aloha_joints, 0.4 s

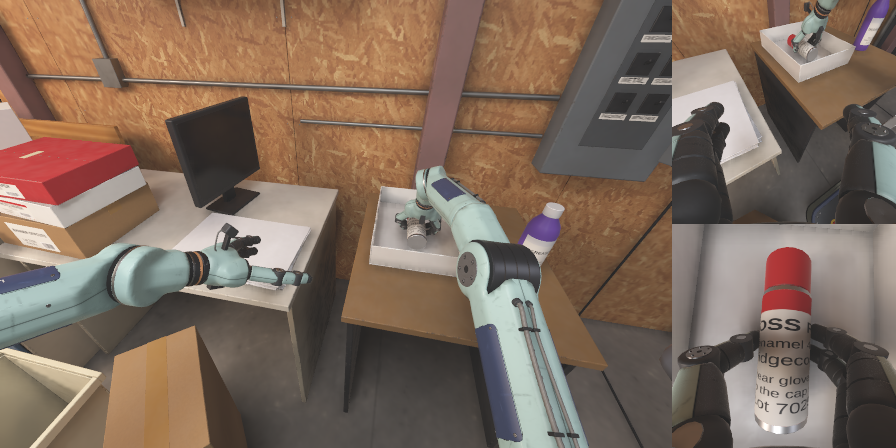R joints -17 65 -13 39 -32 62 89, 905 -98 39, 48 0 -88, 0 -100 0, 56, tips 0 -39 176, 15 40 178, -15 38 178. L joints -48 -33 -44 142 -38 16 77, 478 254 196, 75 -42 -51, -47 -88 5, 152, tips 0 91 177, 15 -90 178, -15 -90 178. Torso joints 274. Camera 56 19 637, 79 17 -59, 21 -98 0
[-0.830, -0.577, -0.776, 2.477, -0.666, 0.286, 1.344, 1.00, 0.000, 0.091, 0.177, 0.015, -0.090, 0.178, -0.015, -0.090, 0.178, -0.305, 1.135, -0.234, 0.687, -0.559, 1.079, 1.559, 0.37, 0.000, -0.039, 0.176, 0.015, 0.040, 0.178, -0.015, 0.038, 0.178, 0.274]

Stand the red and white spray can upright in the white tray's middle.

[-0.837, -0.338, -0.673, 2.345, -0.620, 0.324, 1.496, 0.84, 0.000, 0.076, 0.177, 0.015, -0.073, 0.178, -0.015, -0.073, 0.178, -0.319, 0.951, -0.206, 1.018, -0.516, 0.699, 1.681, 0.27, 0.000, -0.016, 0.170, 0.015, 0.020, 0.174, -0.015, 0.019, 0.174, 0.274]
